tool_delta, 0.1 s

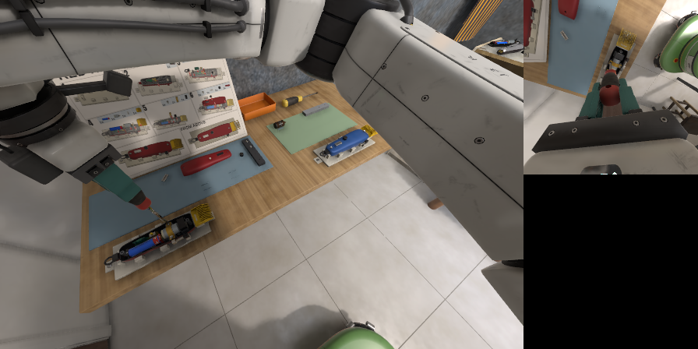R -230 243 151, 1 100 1, 89 0 -46, 31. Base. Head -28 54. Camera 1303, 0 81 58, 100 0 0

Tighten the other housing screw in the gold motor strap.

R501501500500500442495 B500500500
